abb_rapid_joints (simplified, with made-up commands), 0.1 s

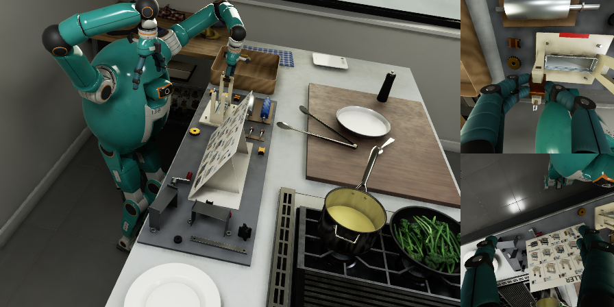R joints 4 143 42 93 -31 108 128, 277 -265 405, 0 0 -100, 0 100 0, 126, tips 0 -75 146, 12 74 147, -12 74 147. L joints 119 89 -94 121 -61 95 -24, 325 295 180, -13 6 -99, 23 -97 -9, 20, tips 0 19 145, 12 -18 147, -12 -18 146. Torso joints 485. Base. Camera 1018 -1273 1078, -29 73 -62, 89 45 10
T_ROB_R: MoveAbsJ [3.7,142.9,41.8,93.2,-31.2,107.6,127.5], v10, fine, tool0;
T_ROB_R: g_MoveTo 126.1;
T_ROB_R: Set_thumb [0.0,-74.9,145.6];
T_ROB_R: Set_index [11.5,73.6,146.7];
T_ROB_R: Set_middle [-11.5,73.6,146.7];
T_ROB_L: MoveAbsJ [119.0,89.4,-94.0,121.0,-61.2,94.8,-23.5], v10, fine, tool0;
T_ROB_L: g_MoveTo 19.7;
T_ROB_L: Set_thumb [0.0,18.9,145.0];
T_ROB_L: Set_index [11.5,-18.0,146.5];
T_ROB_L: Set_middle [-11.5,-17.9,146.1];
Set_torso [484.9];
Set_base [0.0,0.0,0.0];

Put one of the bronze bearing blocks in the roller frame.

T_ROB_R: MoveAbsJ [3.9,142.9,41.9,93.2,-31.2,107.7,127.6], v10, fine, tool0;
T_ROB_L: MoveAbsJ [117.7,89.7,-97.0,123.3,-64.0,90.4,-23.7], v200, fine, tool0;
T_ROB_L: g_MoveTo 5.0;
T_ROB_L: Set_thumb [0.0,2.4,138.0];
T_ROB_L: Set_index [11.5,-4.9,142.3];
T_ROB_L: Set_middle [-11.5,-5.8,141.8];
